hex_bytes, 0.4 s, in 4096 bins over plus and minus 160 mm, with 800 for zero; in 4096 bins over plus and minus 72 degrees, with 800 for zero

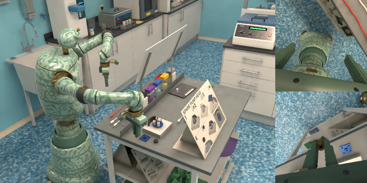R -40 857 1069, 0 100 0, -67 0 74, 15. L -259 860 1684, 0 100 0, 10 0 -100, 110. Base. Camera 1030, -2 49 87, 100 4 0

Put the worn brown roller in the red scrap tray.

800800800800800800E88800800800800800800000945CCB76C
